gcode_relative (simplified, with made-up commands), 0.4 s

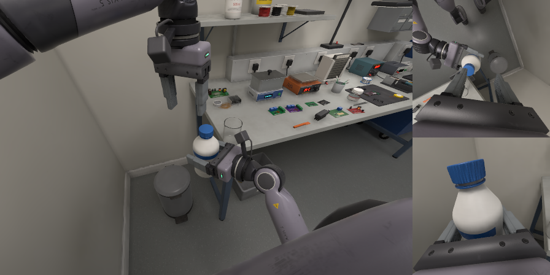R 460 -114 962, 81 57 -17, 58 -82 1, 76. L 448 -83 1132, 0 0 -100, 64 77 0, 62. Camera 138 -26 1321, 70 -23 -68, -31 -95 0

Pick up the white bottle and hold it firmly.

T1 G91 G1 X0.8 Y37.4 Z-0.8 A0.0 B-0.1 C2.1 S66.7
T2 G91 G1 X-0.1 Y0.4 Z-31.0
